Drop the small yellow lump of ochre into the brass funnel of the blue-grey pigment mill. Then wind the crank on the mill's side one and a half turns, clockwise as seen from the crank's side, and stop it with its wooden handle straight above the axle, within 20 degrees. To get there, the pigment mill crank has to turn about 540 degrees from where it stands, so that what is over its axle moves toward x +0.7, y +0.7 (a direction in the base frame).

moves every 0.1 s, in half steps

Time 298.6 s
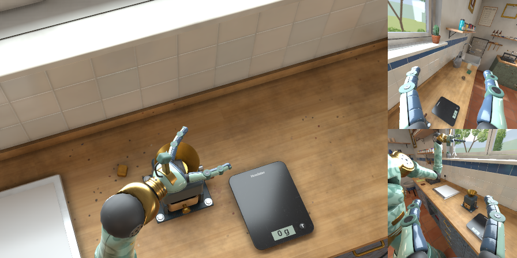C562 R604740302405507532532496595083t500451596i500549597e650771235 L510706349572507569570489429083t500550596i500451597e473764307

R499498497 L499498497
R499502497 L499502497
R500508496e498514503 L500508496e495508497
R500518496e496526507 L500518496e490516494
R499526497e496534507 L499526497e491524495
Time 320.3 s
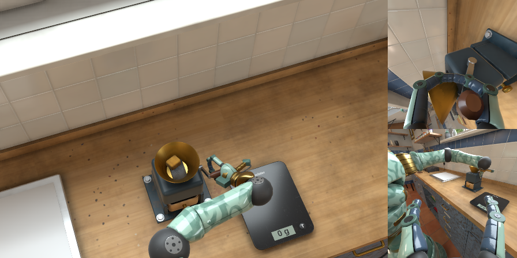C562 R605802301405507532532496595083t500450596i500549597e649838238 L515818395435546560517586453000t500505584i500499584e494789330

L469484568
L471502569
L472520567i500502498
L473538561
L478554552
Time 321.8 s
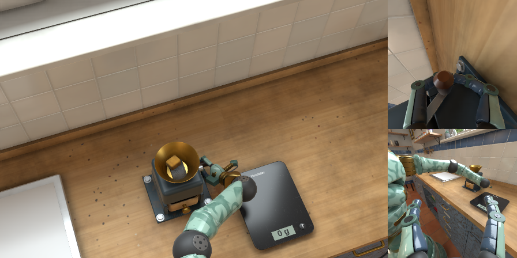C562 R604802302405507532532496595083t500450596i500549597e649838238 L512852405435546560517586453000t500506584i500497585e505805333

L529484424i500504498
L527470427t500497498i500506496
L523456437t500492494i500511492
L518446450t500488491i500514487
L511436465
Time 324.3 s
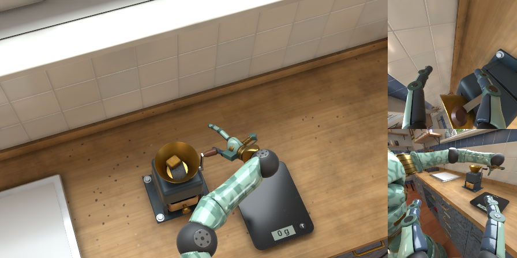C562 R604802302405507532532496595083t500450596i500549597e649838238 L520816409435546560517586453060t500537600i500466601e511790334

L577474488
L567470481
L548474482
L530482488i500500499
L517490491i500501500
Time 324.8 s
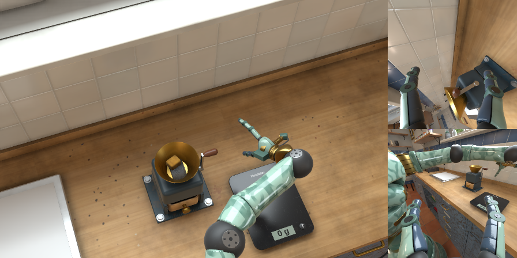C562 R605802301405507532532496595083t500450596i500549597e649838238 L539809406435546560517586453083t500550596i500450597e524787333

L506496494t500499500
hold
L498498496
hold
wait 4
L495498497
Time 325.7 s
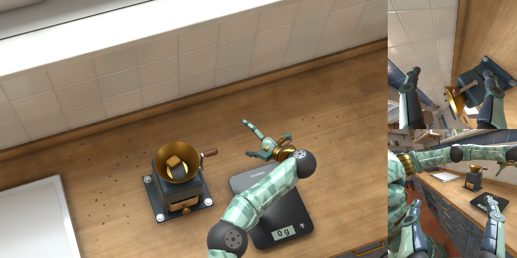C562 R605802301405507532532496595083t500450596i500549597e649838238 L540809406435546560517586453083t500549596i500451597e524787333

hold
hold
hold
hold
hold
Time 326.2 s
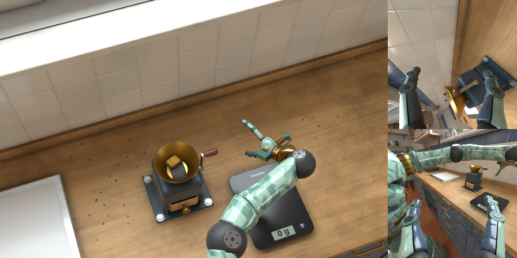C562 R605802301405507532532496595083t500450596i500549597e649838238 L539809406435546560517586453083t500549596i500451597e524787333

hold
hold
hold
hold
hold
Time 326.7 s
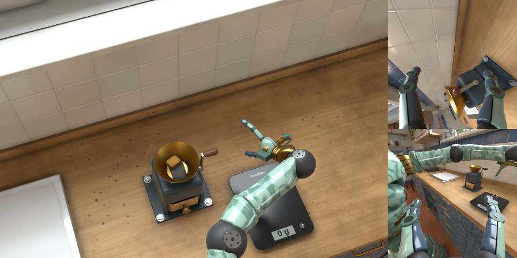C562 R605802301405507532532496595083t500450596i500549597e649838238 L539809406435546560517586453083t500549596i500451597e524787333

done
